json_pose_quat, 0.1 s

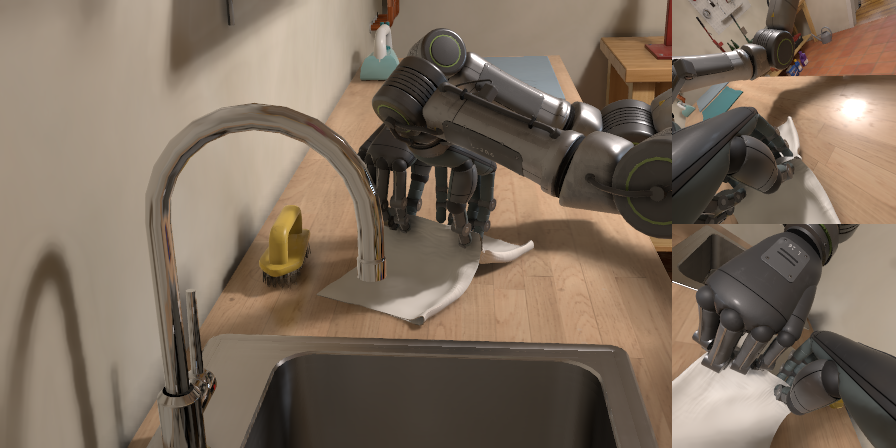R 747 -226 67, 1 1 -100, 48 87 2, 1, tips 19 50 146, 25 68 148, 5 68 148, -15 66 145, -33 68 130. L 655 -163 68, 0 -1 -100, 48 87 -1, 4, tips 18 -47 146, 25 -68 149, 5 -69 148, -15 -65 145, -33 -67 130. Camera 653 1013 527, 15 -92 -35, -99 -14 -4
{"right": {"position": [0.747, -0.226, 0.067], "rotation": [0.001, 0.250, 0.968, 0.008], "gripper": 0.001, "thumb": [0.019, 0.050, 0.146], "index": [0.025, 0.068, 0.148], "middle": [0.005, 0.068, 0.148], "ring": [-0.015, 0.066, 0.145], "little": [-0.033, 0.068, 0.130]}, "left": {"position": [0.655, -0.163, 0.068], "rotation": [0.000, 0.250, 0.968, -0.004], "gripper": 0.004, "thumb": [0.018, -0.047, 0.146], "index": [0.025, -0.068, 0.149], "middle": [0.005, -0.069, 0.148], "ring": [-0.015, -0.065, 0.145], "little": [-0.033, -0.067, 0.130]}}

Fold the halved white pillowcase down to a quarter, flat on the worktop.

{"right": {"gripper": 0.000, "thumb": [0.019, 0.054, 0.145], "index": [0.025, 0.064, 0.147], "middle": [0.005, 0.066, 0.147], "ring": [-0.015, 0.064, 0.145], "little": [-0.033, 0.066, 0.130]}, "left": {"position": [0.655, -0.162, 0.068], "gripper": 0.000, "thumb": [0.019, -0.052, 0.144], "index": [0.025, -0.063, 0.147], "little": [-0.033, -0.068, 0.130]}}
